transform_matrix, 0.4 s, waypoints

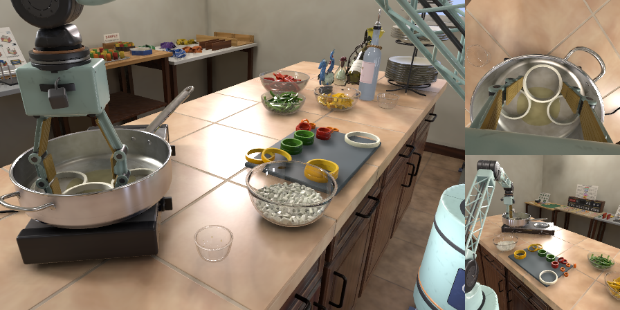R 682 -683 132, 0 0 -100, 66 -75 0, 108. Base. Camera 1004 -106 493, -73 -53 -43, -59 81 0
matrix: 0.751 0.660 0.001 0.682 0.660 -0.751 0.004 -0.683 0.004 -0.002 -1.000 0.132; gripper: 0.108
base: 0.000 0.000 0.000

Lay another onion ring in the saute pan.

matrix: 0.751 0.660 0.001 0.683 0.660 -0.751 0.002 -0.682 0.002 -0.001 -1.000 0.118; gripper: 0.104
